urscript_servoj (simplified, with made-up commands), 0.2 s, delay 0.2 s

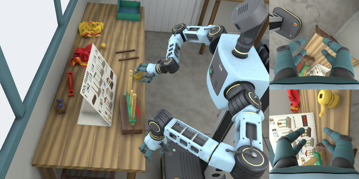R joints 51 52 -81 133 9 -100 -90, 457 -210 136, 70 -31 -65, -65 12 -75, 46, tips 18 -31 131, 19 31 131, -19 31 131, -19 -31 131. L joints 116 78 -118 118 -85 85 71, 402 330 190, -1 -2 -100, 84 54 -2, 43, tips 19 30 131, 19 -30 131, -19 -30 131, -19 30 131. Torso joints 703. Base. Camera 532 864 1098, -3 -70 -71, -100 -2 7
right: servoj([0.8889, 0.9102, -1.4117, 2.3255, 0.1502, -1.7472, -1.5733])
right: rq_move(150)
right: set_thumb([0.018, -0.031, 0.131])
right: set_index([0.019, 0.031, 0.131])
right: set_middle([-0.019, 0.031, 0.131])
right: set_ring([-0.019, -0.031, 0.131])
left: servoj([2.0297, 1.3693, -2.0679, 2.0617, -1.4904, 1.4828, 1.2389])
left: rq_move(156)
left: set_thumb([0.019, 0.030, 0.131])
left: set_index([0.019, -0.030, 0.131])
left: set_middle([-0.019, -0.030, 0.131])
left: set_ring([-0.019, 0.030, 0.131])
set_torso([0.703])
set_base([0.000, 0.000, 0.0000])

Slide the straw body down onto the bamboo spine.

right: servoj([0.8045, 1.0426, -1.0965, 2.2538, 0.5639, -1.6656, -1.1681])
right: rq_move(149)
right: set_thumb([0.019, -0.031, 0.130])
right: set_index([0.019, 0.032, 0.131])
right: set_ring([-0.019, -0.032, 0.131])
left: rq_move(155)
left: set_middle([-0.019, -0.031, 0.131])
set_base([0.000, 0.000, 0.0001])
